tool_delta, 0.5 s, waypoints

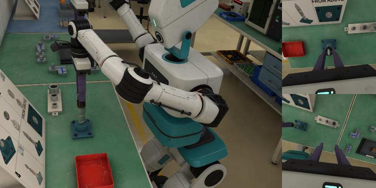R -227 460 1216, 0 100 0, -39 0 92, 50. L -173 585 940, 0 100 0, -34 0 94, 29. Base. Camera 747, 5 51 86, 100 -9 0

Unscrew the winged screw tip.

R500500500500500500500 L500500501500500381471 B499500500
